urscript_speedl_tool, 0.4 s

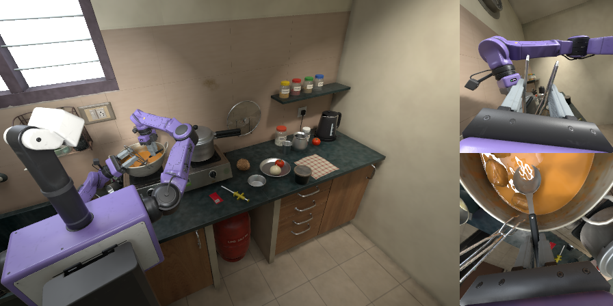R -452 657 1027, 14 99 -4, 33 -1 94, 14. L -508 582 903, 81 -39 43, 57 37 -73, 49. Base. Camera 974, -3 55 83, 100 5 0

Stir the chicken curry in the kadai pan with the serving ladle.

speedl(in_tool([0.113, 0.027, 0.036, -0.02, 0.39, 0.01]), a=5) # right
rq_move(255) # right
speedl(in_tool([0.000, 0.000, 0.000, 0.00, 0.00, 0.00]), a=5) # left
rq_move(149) # left
set_base([0.000, 0.000, 0.000])
